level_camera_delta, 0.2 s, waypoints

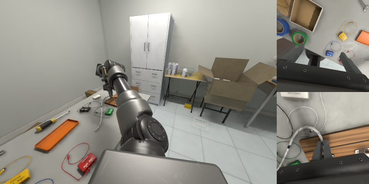R -251 440 752, 0 100 0, 42 0 91, 6. L -470 195 -4, 0 100 0, 14 0 99, 110. Base. Head -82 28. Camera 1266, 0 47 88, 100 0 0

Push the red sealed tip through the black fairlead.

R509501495500500500494 L500500500 B500500500
